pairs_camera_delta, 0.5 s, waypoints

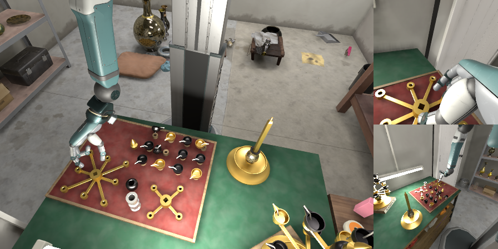R -308 117 684, 15 89 43, -92 28 -27, 32, tips 15 14 124, 15 79 125, 6 44 74. Base. Camera 700, 3 -64 -77

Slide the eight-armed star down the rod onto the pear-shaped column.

position x=-8 y=+2 z=+3 rotation rx=+0.1 ry=-0.1 rz=+0.7 grip=+1 thumb thumb_x=+0 thumb_y=+0 thumb_z=+0 index index_x=+0 index_y=+0 index_z=+0 middle middle_x=+0 middle_y=+0 middle_z=-1 | base forward=+0 left=+0 turn_left=+0.0
